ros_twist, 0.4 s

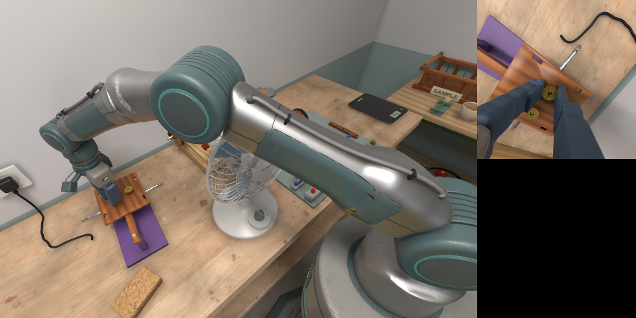R 725 273 105, 10 2 -99, 99 12 10, 23. Base. Camera 135 322 658, 49 -52 -70, -75 -66 -4

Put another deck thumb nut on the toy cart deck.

twist: {linear: {x: -0.007, y: -0.020, z: 0.001}, angular: {x: 0.00, y: 0.00, z: -1.82}}
gripper: {position: 0.017}
cmd_vel: {linear: {x: 0.000, y: 0.000}, angular: {z: 0.000}}
